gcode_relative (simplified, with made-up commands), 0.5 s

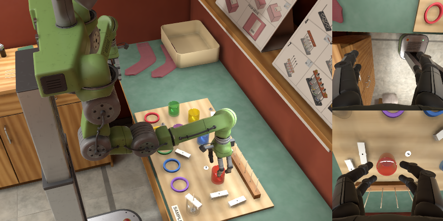R 515 -202 99, 0 0 -100, 0 100 0, 59, tips 18 -40 147, 18 35 146, -18 35 146, -18 -35 146. L 216 455 205, 0 0 -100, 0 -100 0, 126, tips 18 74 147, 18 -74 147, -18 -74 147, -18 74 147. Base. Camera 15 -1151 1301, 21 73 -65, 96 -29 -2

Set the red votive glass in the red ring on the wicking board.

T1 G91 G1 X0.1 Y0.7 Z-0.8 A0.0 B0.0 C0.0 S61.4
T1 M100 (thumb) 0.0 2.3 0.1
T1 M100 (index) 0.0 4.4 0.8
T1 M100 (middle) 0.0 4.4 0.8
T1 M100 (ring) 0.0 -4.4 0.8
T2 G91 G1 X0.4 Y0.1 Z-0.1
